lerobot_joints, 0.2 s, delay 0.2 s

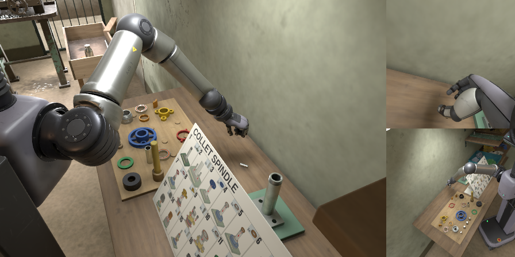R joints 120 0 -36 102 139 2 -62, 468 -446 107, 21 1 -98, 5 -100 0, 15, tips 12 20 104, 13 59 106, 6 37 62, -9 34 55. Torso joints 844. Base. Camera -296 -454 730, 76 17 -62, 20 -98 -1
{"j1.pos": 120.0, "j2.pos": 0.3, "j3.pos": -36.4, "j4.pos": 101.5, "j5.pos": 139.4, "j6.pos": 1.6, "j7.pos": -62.2, "grip.pos": 19, "thumb_x.pos": 12.4, "thumb_y.pos": 19.7, "thumb_z.pos": 104.3, "index_x.pos": 13.0, "index_y.pos": 58.7, "index_z.pos": 105.6, "middle_x.pos": 5.5, "middle_y.pos": 36.5, "middle_z.pos": 62.4, "ring_x.pos": -8.6, "ring_y.pos": 33.5, "ring_z.pos": 55.3, "t1.pos": 844.4, "forward.pos": 0.0, "left.pos": 0.0, "turn_left.pos": 0.0}

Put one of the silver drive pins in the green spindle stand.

{"j1.pos": 116.8, "j2.pos": -5.8, "j3.pos": -35.6, "j4.pos": 103.7, "j5.pos": 140.6, "j6.pos": 13.0, "j7.pos": -26.5, "grip.pos": 19, "thumb_x.pos": 12.4, "thumb_y.pos": 19.6, "thumb_z.pos": 104.3, "index_x.pos": 13.2, "index_y.pos": 58.6, "index_z.pos": 106.3, "middle_x.pos": 5.5, "middle_y.pos": 36.5, "middle_z.pos": 62.5, "ring_x.pos": -8.7, "ring_y.pos": 33.5, "ring_z.pos": 55.4, "t1.pos": 844.1, "forward.pos": 0.0, "left.pos": -0.1, "turn_left.pos": 0.0}
